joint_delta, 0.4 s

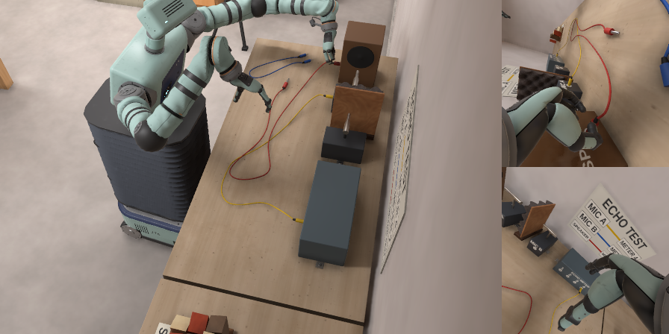R joints 120 73 -53 95 135 -130 96, 523 -220 345, 0 0 -100, 100 0 0, 81, tips 13 -10 103, 18 89 104, 3 90 105. L joints 68 70 -34 66 136 -88 -62, 646 372 60, 41 3 -91, -7 100 0, 14, tips 17 -21 90, 15 -59 91, 6 -36 57. Torso joints 152. Base. Camera 895 -1194 1387, -23 57 -79, 94 34 -3

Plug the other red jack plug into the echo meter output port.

R499498500498498501499500 L422636507771378695743501t497500500i499500500m499500505 B500500500
